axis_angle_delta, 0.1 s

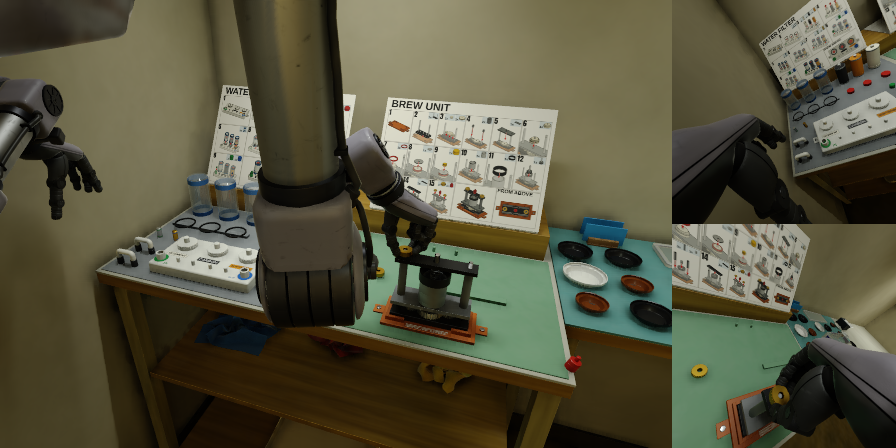R 417 -389 155, 0 1 -100, 41 -91 -1, 20, tips 15 29 123, 22 65 125, 5 63 124, -12 43 56, -28 40 51. L 436 224 236, 0 0 -100, -100 0 0, 96, tips 15 12 123, 26 -105 124, 5 -106 125, -16 -106 122, -40 -102 103. Base. Camera -274 -277 569, 88 2 -47, 3 -100 1

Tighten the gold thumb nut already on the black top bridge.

right position: 0.2 -0.1 0.1; rotation: -0.02 0.01 -1.00 25.0; gripper: 0.4; thumb: 0.3 1.3 -0.3; index: -0.1 -0.5 -0.2; middle: 0.0 -0.3 -0.1; ring: 0.0 0.0 0.0; little: 0.0 0.0 0.0
left position: 0.0 0.0 0.0; rotation: -0.98 0.16 -0.11 0.1
base: 0.0 0.0 0.0
